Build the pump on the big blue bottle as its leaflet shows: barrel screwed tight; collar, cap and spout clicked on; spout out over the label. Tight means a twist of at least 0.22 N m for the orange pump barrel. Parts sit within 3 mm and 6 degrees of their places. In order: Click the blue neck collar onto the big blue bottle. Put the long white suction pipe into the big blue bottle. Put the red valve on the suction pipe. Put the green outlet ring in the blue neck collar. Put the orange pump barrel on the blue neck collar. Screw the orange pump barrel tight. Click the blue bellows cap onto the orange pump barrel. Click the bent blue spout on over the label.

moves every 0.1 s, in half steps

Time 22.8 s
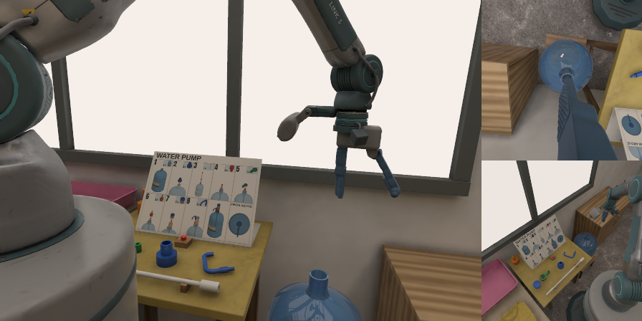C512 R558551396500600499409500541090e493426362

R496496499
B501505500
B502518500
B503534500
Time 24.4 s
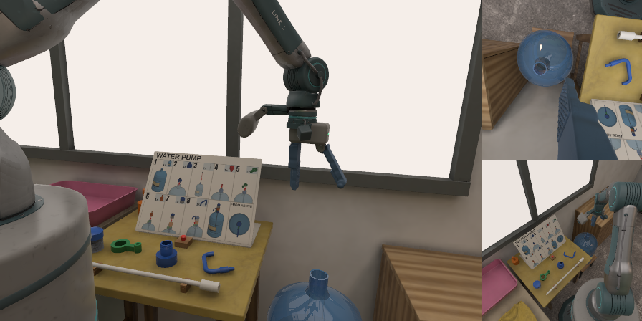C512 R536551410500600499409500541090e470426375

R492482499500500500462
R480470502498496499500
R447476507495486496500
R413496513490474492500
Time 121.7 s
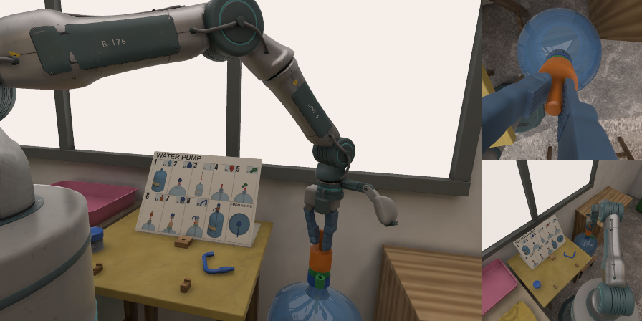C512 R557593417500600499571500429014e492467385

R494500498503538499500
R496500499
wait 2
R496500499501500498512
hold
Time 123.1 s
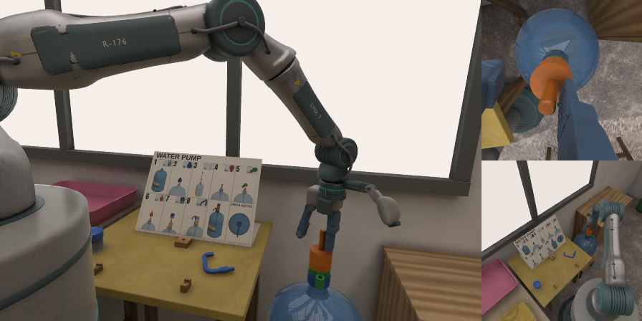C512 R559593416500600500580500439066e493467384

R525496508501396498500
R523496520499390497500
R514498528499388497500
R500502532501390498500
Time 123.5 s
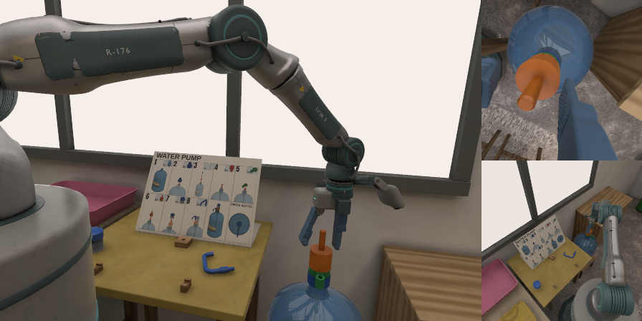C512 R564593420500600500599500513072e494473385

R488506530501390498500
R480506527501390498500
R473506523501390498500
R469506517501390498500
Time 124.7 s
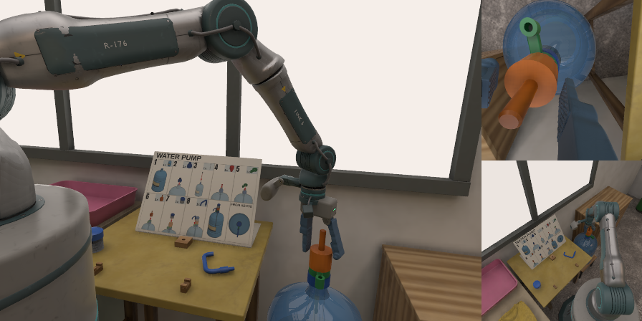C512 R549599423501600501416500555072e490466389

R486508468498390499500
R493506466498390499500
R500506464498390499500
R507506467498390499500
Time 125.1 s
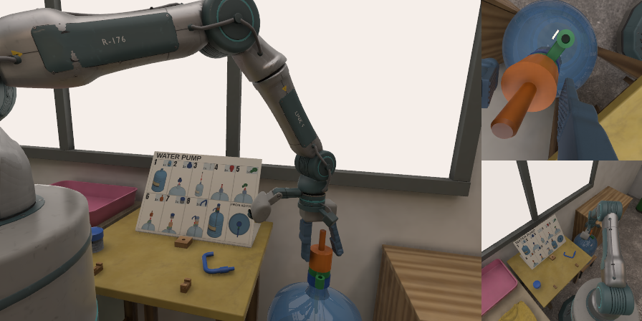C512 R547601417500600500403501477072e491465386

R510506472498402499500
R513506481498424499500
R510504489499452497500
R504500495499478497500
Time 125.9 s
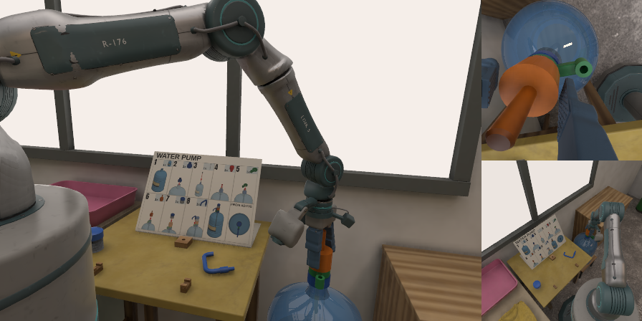C512 R550603412500600500432500426072e493467384

R501498503500502500496
R504498506500502500490
R503498505500502500500
R497496501500504500488
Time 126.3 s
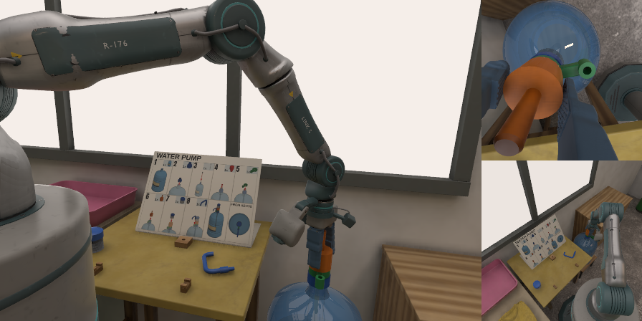C512 R551604413500600500432500427062e493468384

hold
R498496499501504498500
R496500501501506498500
R494504500501514498500
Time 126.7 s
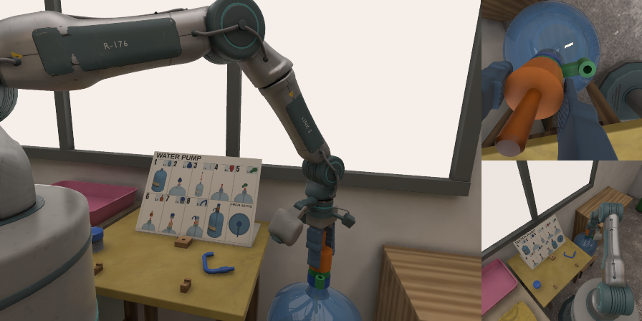C512 R551604414500600500429500429059e493468385

R492504504500526500500
R490504505500536500500
R489504507502542501500
R491504508502544501500
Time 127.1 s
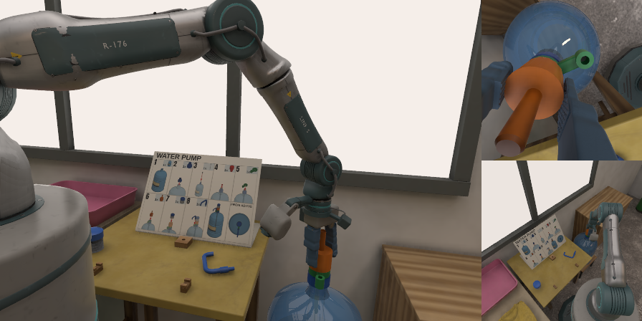C512 R550604415500600500415500448059e492468386

R490504509502544501500
R493504508502542501500
R492504510502542501500
R492504510502542501500
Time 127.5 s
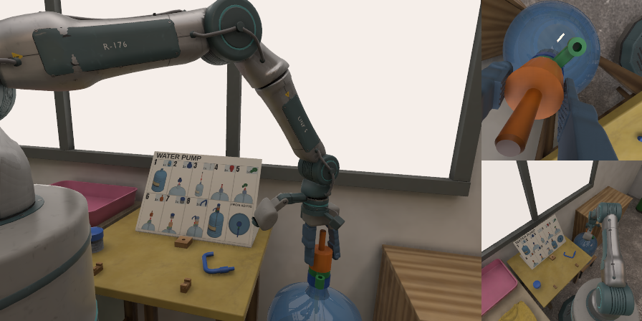C512 R549604417500600499403500477059e492468387

R494504511502544501500
R494504511502544501500
R497504509502542501500
R497504509502542501500
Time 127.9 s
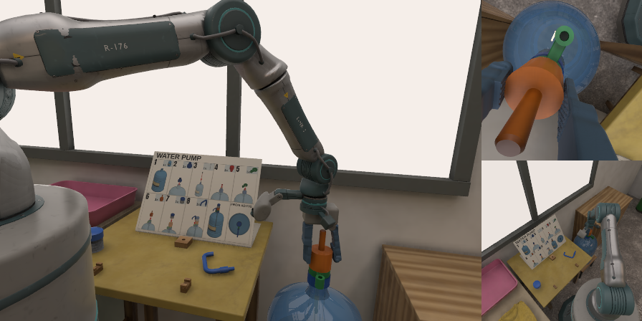C512 R549604419500600499400500508059e491469388

R497504509502544501500
R499504510503544499500
R499504510503542499500
R499504510502542501500
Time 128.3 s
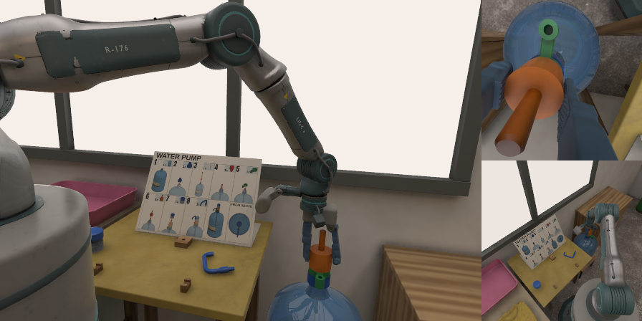C512 R550604421500600499408501539059e491470389

R501504509504542499500
R501504509504544499500
R503504510503544499500
R501504509502542501500
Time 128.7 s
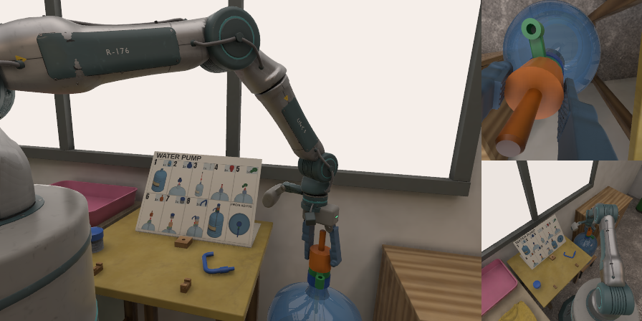C512 R551604423500600499424501566059e491472390

R504504508502542501500
R504504508504542499500
R504504508504544499500
R504504506504544499500
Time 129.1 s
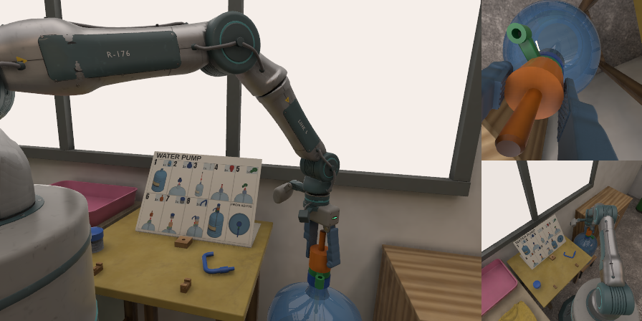C512 R552604424500600499447501585059e491474390

R496496499500498500500
hold
hold
R496498499
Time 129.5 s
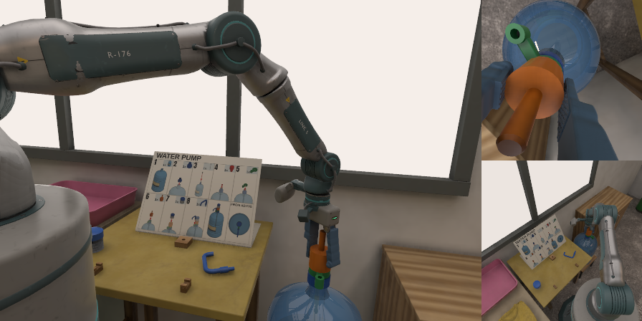C512 R553604425500600499447501585059e491473390

hold
hold
R499500502500514500500
R503502505500532500500
R503504505500534500500
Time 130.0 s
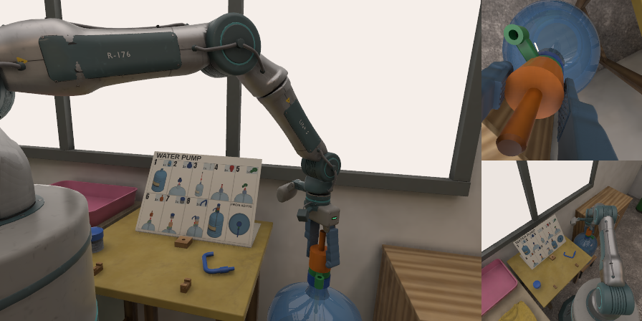C512 R553604425500600499454501589059e492474390

hold
hold
R497504503503510499500
hold
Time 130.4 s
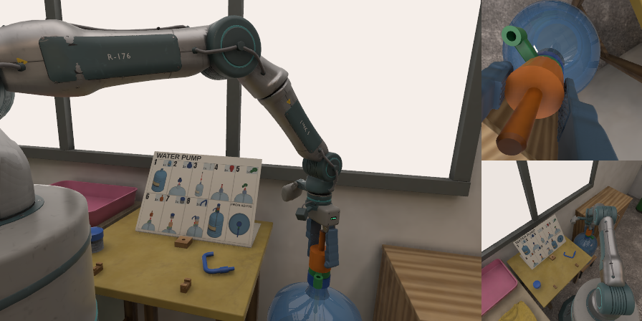C512 R554604425500600499460501592059e492475390

hold
R495502503503502499500
R495502503503500499500
R495500503503498499500
R493500502503496499500
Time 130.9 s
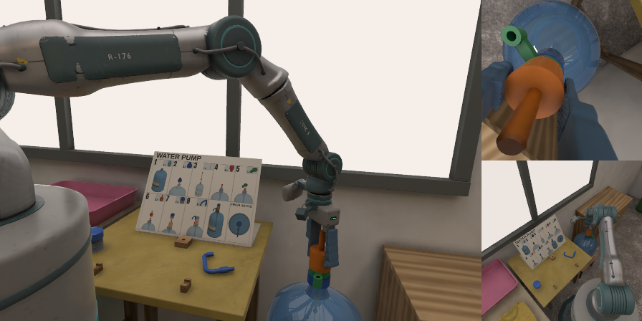C512 R554604425500600499461501592059e492475390

R493500502503494499500
R493500502503492499500
hold
R493500502503492499500
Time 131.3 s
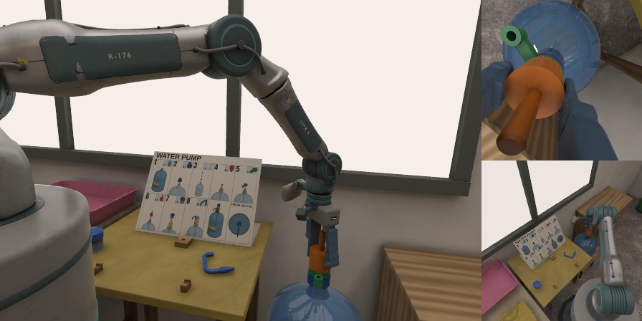C512 R553604425500600499459501591059e492475390

R493500502503492499500
R493502502501492498500
R493502502500492500500
R493502502500492500500
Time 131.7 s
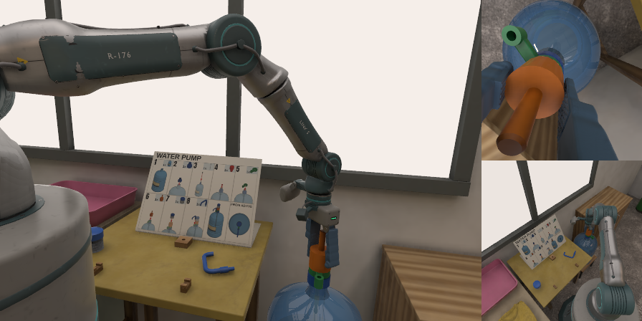C512 R553604425500600499456501590059e492475390

R491502501500490500500
hold
R491502501500490500500
R491502501500490500500
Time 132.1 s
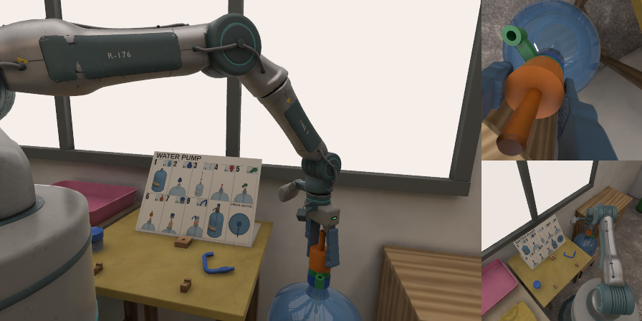C512 R553604425500600499454501589059e492474390

R491502501500490500500
R491502501500490500500
hold
hold
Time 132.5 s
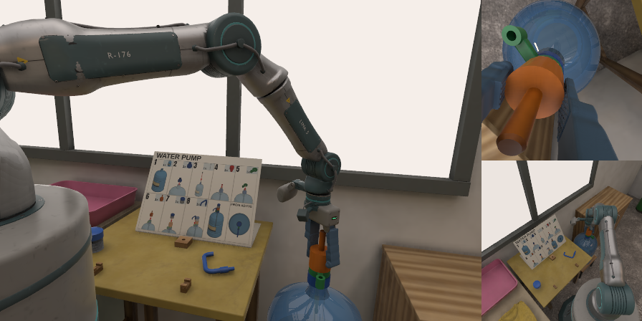C512 R553604425500600499451501587059e492474390

hold
R498496499500500500500
hold
hold
hold
R498496499
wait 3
R498496499500500500511
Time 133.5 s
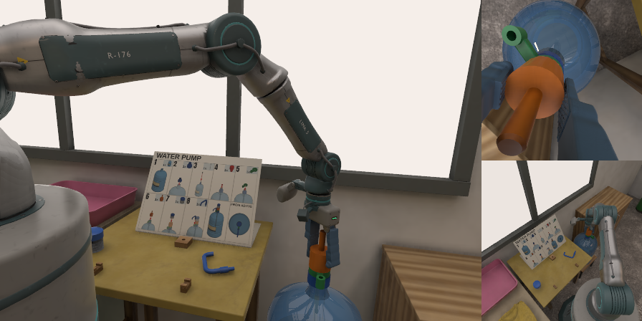C512 R553604425500600499451501587059e492474390

hold
hold
hold
R496498499
R492496504500498500500
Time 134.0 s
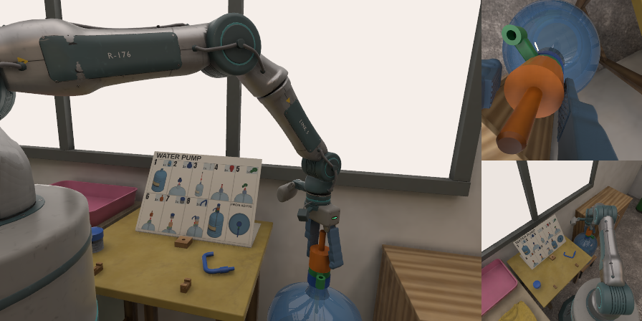C512 R553604425500600499451501587070e492474390

R489496507
R492496506501498498500
hold
hold
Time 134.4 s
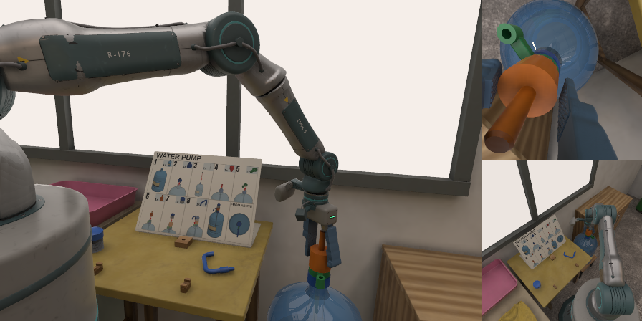C512 R552604426501600499450501586070e491473391

R498496499
R498490499
R496482499
R496470499
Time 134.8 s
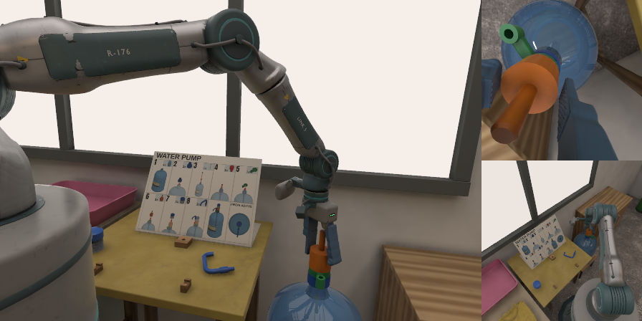C512 R552602426501600500450501586070e491472391

R496460499
R498448499
R496442499
R494424500
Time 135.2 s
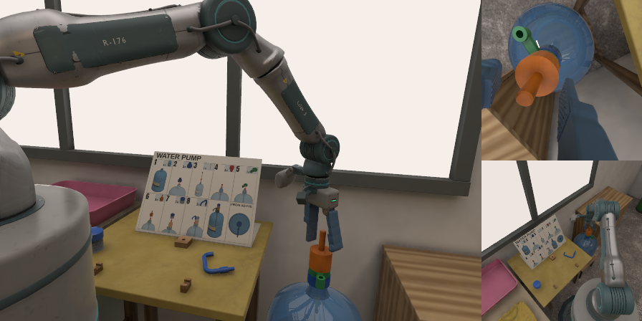C512 R552591426501600500450501586070e489465390

R480410502499500502500
R445420507501504504500
R405446512500508506500
R380472517500514513500
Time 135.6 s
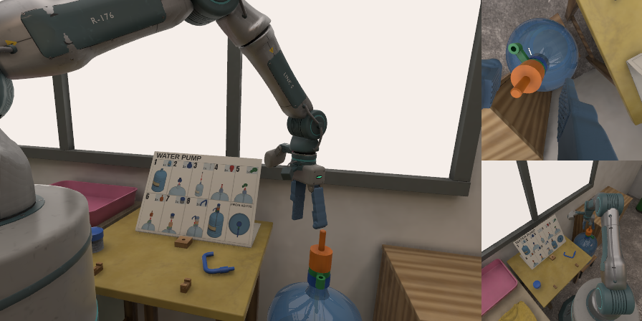C512 R538577428498600500453499588070e482449389

R373486520501518517500
R371496520501524522500
R371500520501528523506
R369504519500530525500
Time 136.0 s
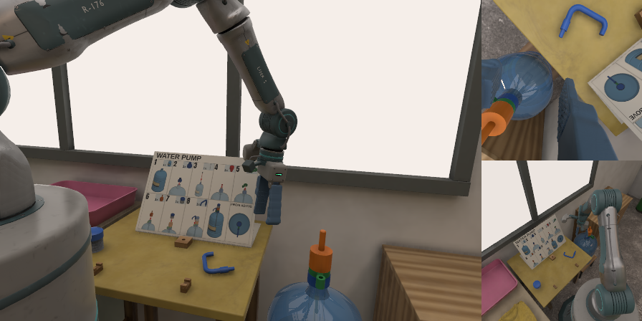C512 R512577432484599502470493595070e473441392

R369506519500530525500
R371508520502530526500
R371510520502528526500
R371512520501528528500
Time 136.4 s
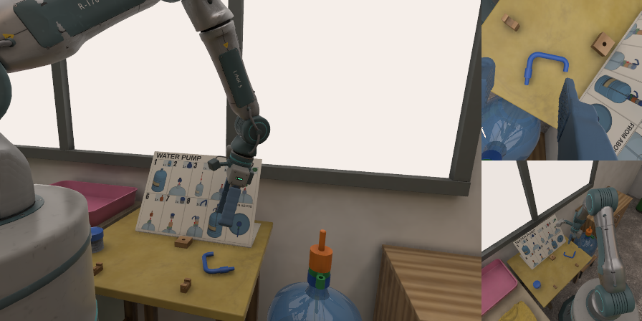C512 R485579436468595507492490599076e468437396

R370512522502530526500
R372512522502530526500
R373512520502530526500
R372514522502530526500
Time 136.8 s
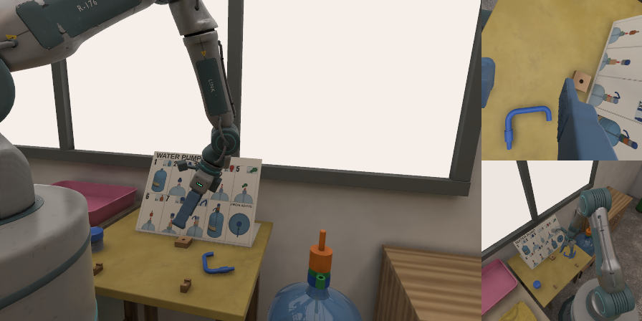C512 R459581440455588516516490598076e463437401

R372514522502530526500
R372516522502530526500
R374516523502530526500
R374518523502528524500
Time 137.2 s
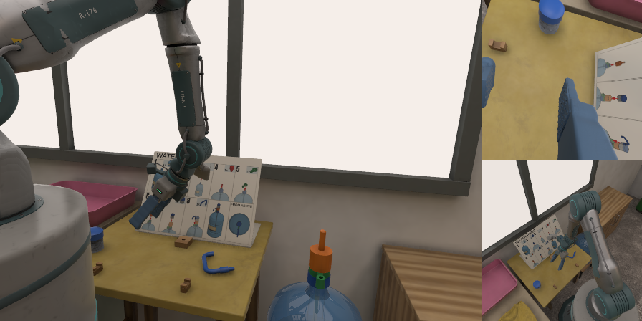C512 R433585445445579527538495592076e457440408

R374518523503528522500
R377520522502524520500
R381522521501518517500
R396526520502512511500
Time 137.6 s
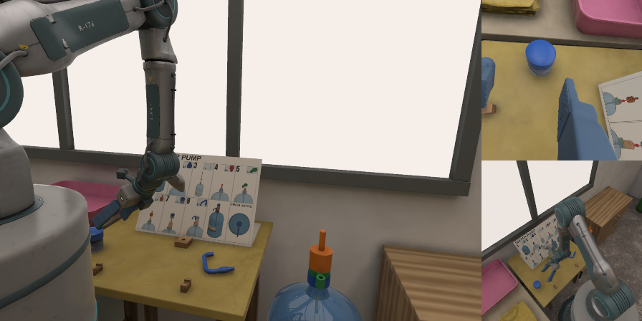C512 R408589450441572536553501585076e446447420

R416526518502508507500
R445522513
R468518508
hold
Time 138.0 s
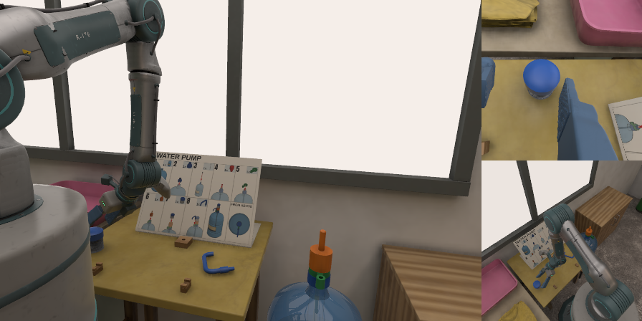C512 R398594453440570538555501584076e437453427

hold
R501498498
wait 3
R501498498
hold
hold
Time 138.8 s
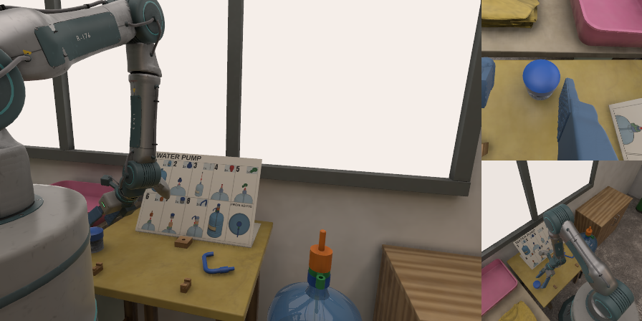C512 R398594453440570538555501584076e437453428

R495508503
R487518508502500501500
R479530512
R476538515
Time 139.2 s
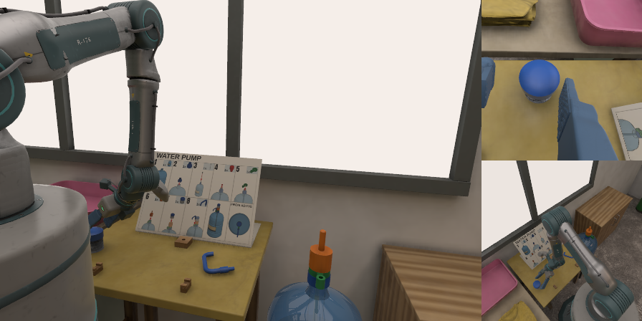C512 R396598454440570539555501584076e435458430

R476540515
R479536512502500501500
R483526507
R489516502
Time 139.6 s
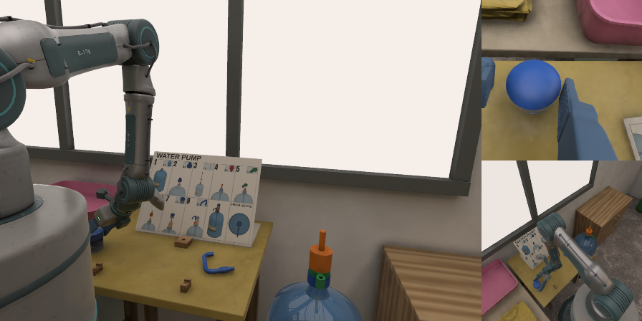C512 R391606457439569539554500584076e431466434

R492508499
R495504496
hold
hold
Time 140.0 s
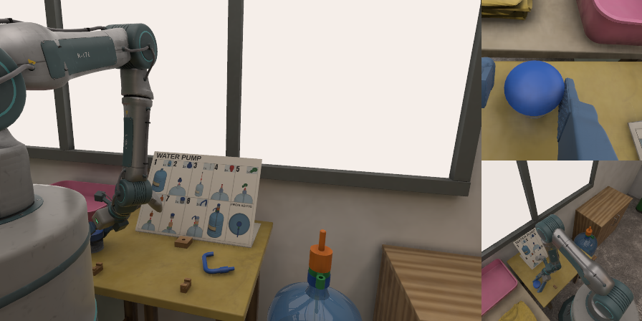C512 R390607457440569539555500584076e430467435

R501498498500500500473
hold
hold
hold
hold
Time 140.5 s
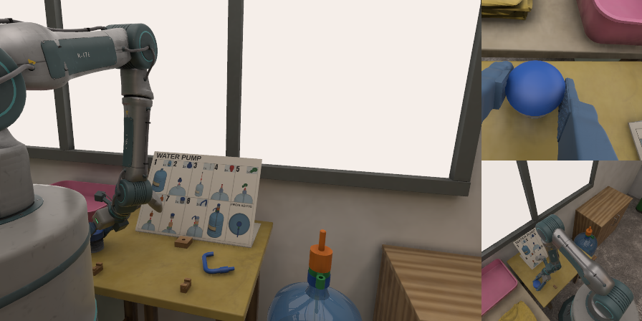C512 R390607457439569539554500584058e430467435

hold
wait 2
R499492497
R501484496
R508468494502502501500
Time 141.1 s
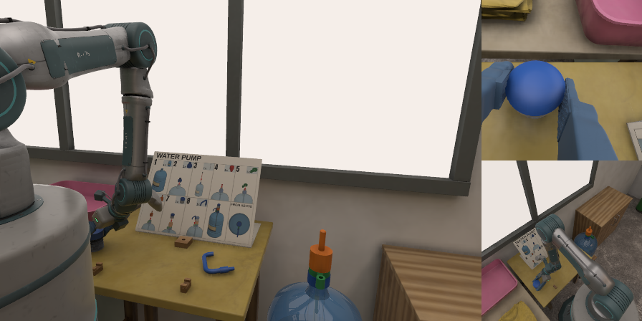C512 R390606457440569539555500584058e430466435

R522456493
R549446487504502499500
R577444478507500498500
R598448472511492498500
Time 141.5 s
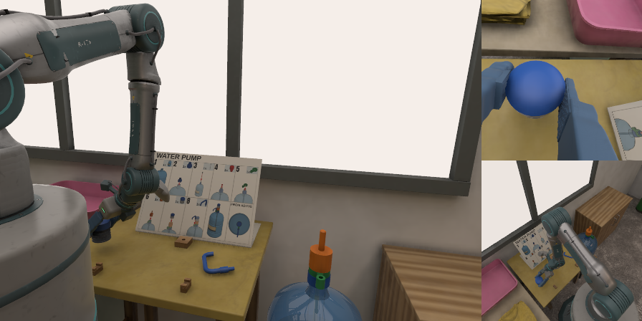C512 R399596455441569542556497583058e439457429

R606454468516478495500
R604462468521462488500
R597468469523452482500
R588474471522446478500
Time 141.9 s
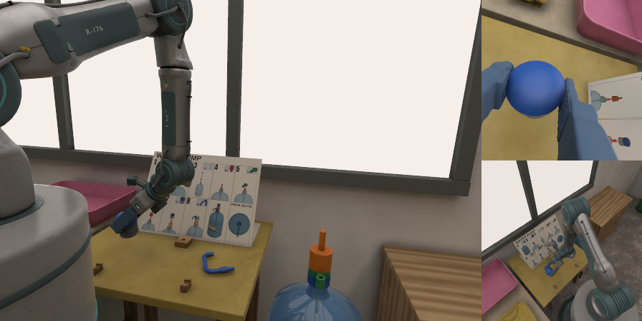C512 R421588449436567537534481592058e456450416

R583478473523444476500
R579480474519444475500
R574482474517444474500
R572484476513444473500
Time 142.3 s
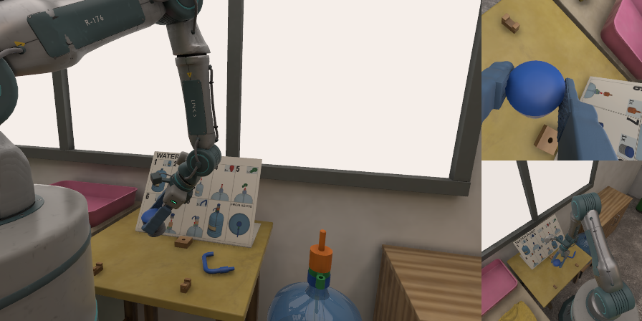C512 R438584443436574522491465593058e462445408

R572486476512444470500
R572486476510444472500
R569486477508442471500
R571486478505442472500
